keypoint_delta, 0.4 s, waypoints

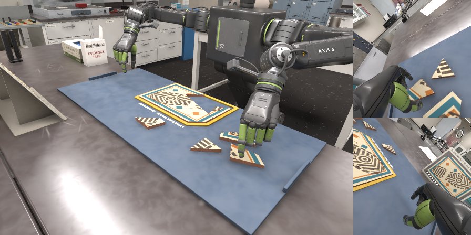R -194 316 975, 0 100 -1, -37 -1 -93, 30, tips 15 15 125, 15 78 125, 6 44 74, -10 40 66, -22 39 60. L 183 347 481, 0 100 -2, 49 2 87, 40, tips 15 -9 125, 15 -84 126, 6 -44 74, -10 -40 66, -22 -39 60. Base. Camera 399, 1 49 87, 100 -2 0

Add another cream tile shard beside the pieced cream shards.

R500500500498500496502500504t500500500i500499500m500500500r500500500l500500500 L500526498498499497501500505t500500500i500500500m500500500r500500500l500500500 B500500500
